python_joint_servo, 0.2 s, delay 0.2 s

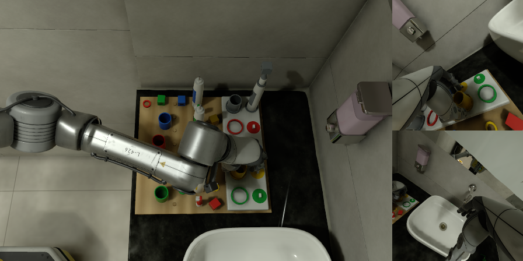R joints 92 31 -60 91 -120 95 -106, 619 61 388, 0 0 -100, 100 0 0, 104, tips 9 -10 133, 25 112 135, 7 113 135, -11 113 131. L joints 36 37 -30 72 25 -60 38, 775 403 62, 1 3 -100, -98 -19 -2, 45, tips 14 -20 134, 25 -81 136, 6 -81 136, -11 -43 70. Torso joints 846. Camera 622 135 926, 4 39 -92, 100 0 5
right.servo_j([1.611, 0.540, -1.053, 1.594, -2.095, 1.654, -1.844])
right.gripper.move(0.104)
right.move_thumb(0.009, -0.010, 0.133)
right.move_index(0.025, 0.112, 0.135)
right.move_middle(0.007, 0.113, 0.135)
right.move_ring(-0.011, 0.113, 0.131)
left.servo_j([0.631, 0.653, -0.524, 1.261, 0.436, -1.046, 0.664])
left.gripper.move(0.045)
left.move_thumb(0.014, -0.020, 0.134)
left.move_index(0.025, -0.081, 0.136)
left.move_middle(0.006, -0.081, 0.136)
left.move_ring(-0.011, -0.043, 0.070)
torso.move(0.846)

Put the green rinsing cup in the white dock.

right.servo_j([1.611, 0.540, -1.053, 1.595, -2.095, 1.654, -1.844])
left.servo_j([0.637, 0.706, -0.485, 1.404, 0.471, -1.179, 0.671])
left.gripper.move(0.044)
left.move_thumb(0.013, -0.021, 0.134)
left.move_middle(0.006, -0.082, 0.136)
left.move_ring(-0.011, -0.043, 0.071)
